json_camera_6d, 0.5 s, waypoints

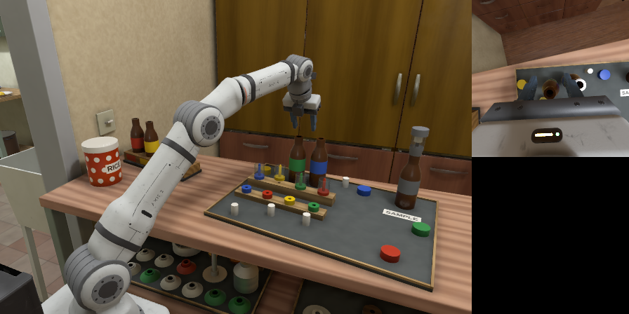R 233 -107 1113, 23 68 69, 86 19 -47, 54. Base. Camera 1662, -1 -93 -38
{"arm": {"position": [0.233, -0.107, 1.113], "rotation": [0.450, -0.705, 0.548, 0.863, 0.186, -0.470], "gripper": 0.054}, "base": [0.000, 0.000, 0.000]}

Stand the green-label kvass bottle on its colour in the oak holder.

{"arm": {"position": [0.212, -0.098, 1.091], "rotation": [0.553, -0.570, 0.608, 0.815, 0.218, -0.537], "gripper": 0.054}, "base": [0.000, 0.000, 0.000]}
